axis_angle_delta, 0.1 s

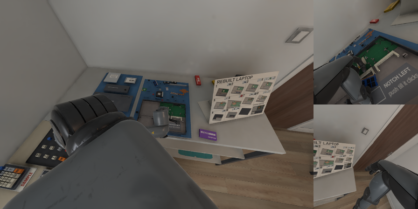R 580 -242 430, 0 0 -100, 100 0 0, 96, tips 17 -13 122, 29 106 123, 6 107 125, -18 107 121. L 366 270 20, -2 -1 -100, -78 -63 2, 26, tips 16 -16 108, 26 -73 109, 6 -44 70, -13 -41 63. Base. Head 48 55. Camera 97 52 660, 39 43 -81, 74 -68 0

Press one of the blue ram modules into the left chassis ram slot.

right position: 0.2 0.1 -0.1; rotation: -0.45 0.89 -0.02 0.1
left position: 0.5 0.2 0.0; rotation: -0.68 0.61 0.41 0.5; gripper: 1.1; thumb: 0.3 -1.0 -0.3; index: 0.0 0.2 0.0; middle: 0.0 0.0 0.0; ring: 0.0 0.0 0.0
head: -0.1 0.0
